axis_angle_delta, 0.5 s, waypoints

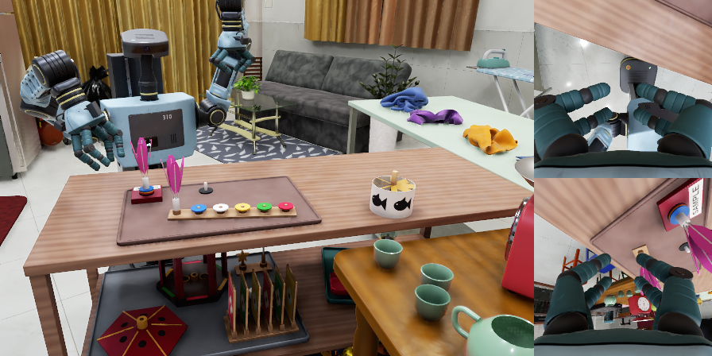R 617 -271 1009, 30 32 -90, -61 79 8, 32, tips 19 -23 131, 19 25 131, -19 25 131, -19 -25 131. L 368 183 1133, 0 0 -100, 0 -100 0, 27, tips 19 22 109, 19 -22 109, -19 -22 109, -19 22 109. Base. Camera 1591 -437 1332, -79 48 -37, 52 85 0

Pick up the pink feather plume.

right position: 3.2 5.8 -9.4; rotation: 0.27 -0.56 0.79 19.5; gripper: 3.3; thumb: 0.0 -0.2 -0.1; index: 0.0 0.0 0.0; middle: 0.0 0.1 0.0; ring: 0.0 -0.1 0.0
left position: 0.0 0.0 0.0; rotation: -0.29 0.96 0.01 0.1; gripper: 3.5; thumb: 0.0 0.4 0.1; index: 0.0 -0.4 0.1; middle: 0.0 -0.4 0.1; ring: 0.0 0.4 0.1
base: 0.0 0.0 0.0
